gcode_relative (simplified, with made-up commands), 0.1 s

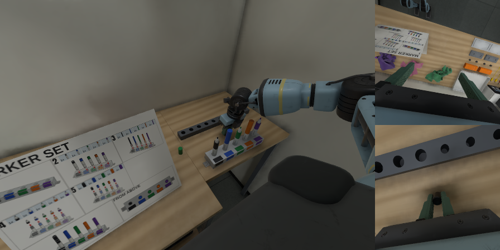R 512 -466 25, 15 0 -99, -4 -100 0, 19. L 464 374 490, 0 0 -100, 0 100 0, 110. Base. Head -31 42. Camera 183 -43 524, 63 -38 -67, -51 -86 0

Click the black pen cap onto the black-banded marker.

T1 G91 G1 X-0.6 Y8.3 Z11.8 A0.0 B0.0 C0.0 S0.0
